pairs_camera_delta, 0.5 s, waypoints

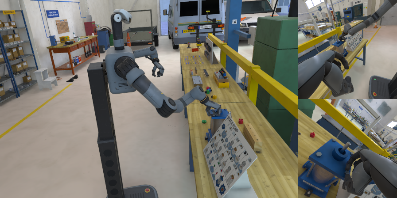R 449 121 1504, 13 92 36, 98 -6 -20, 2, tips 17 32 107, 25 57 109, 6 43 73, -13 41 65. L 64 -186 1856, -22 97 5, -75 -20 63, 10, tips 18 -28 108, 26 -65 109, 6 -44 74, -13 -40 67. Base. Camera 933, -7 -92 -38

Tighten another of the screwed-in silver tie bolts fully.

R: position x=-3 y=+1 z=-1 rotation rx=+1.8 ry=+26.5 rz=+10.7 grip=-2 thumb thumb_x=+4 thumb_y=+18 thumb_z=-9 index index_x=-1 index_y=-17 index_z=-12 middle middle_x=+0 middle_y=+0 middle_z=-6 ring ring_x=+0 ring_y=+0 ring_z=-6 | L: position x=+0 y=+0 z=+0 thumb thumb_x=+0 thumb_y=+0 thumb_z=+0 index index_x=+1 index_y=+0 index_z=+0 middle middle_x=+0 middle_y=+0 middle_z=+0 ring ring_x=+0 ring_y=+0 ring_z=+0 | base forward=+0 left=+0 turn_left=+0.0
